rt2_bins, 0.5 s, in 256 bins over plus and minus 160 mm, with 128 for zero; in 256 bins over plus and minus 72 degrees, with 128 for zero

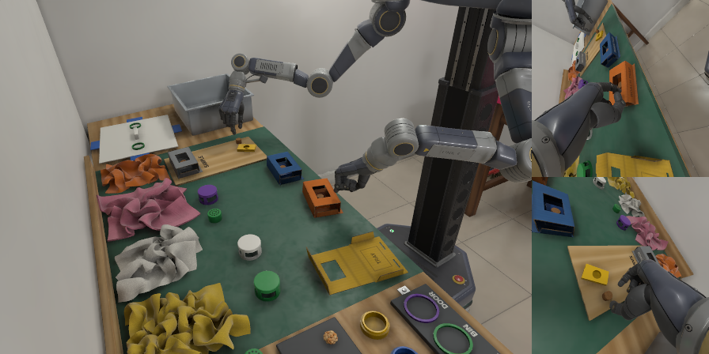R 548 -463 890, 0 0 -100, 82 57 0, 20, tips 15 22 124, 15 71 126, 7 44 74, -9 41 66, -21 39 59. L 506 117 893, 25 9 -96, -10 99 7, 0, tips 33 -78 95, 28 -110 121, 5 -40 64, -10 -37 59, -22 -38 54. Base. Camera 1084 711 1523, -40 -73 -56, -85 52 -6

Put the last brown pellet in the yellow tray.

0 128 128 126 128 128 129 201 128 128 128 128 128 128 128 128 128 128 128 128 128 128 128 128 129 128 128 128 128 255 128 128 128 128 128 128 128 128 128 128 128 128 128 128 128 128 128 128
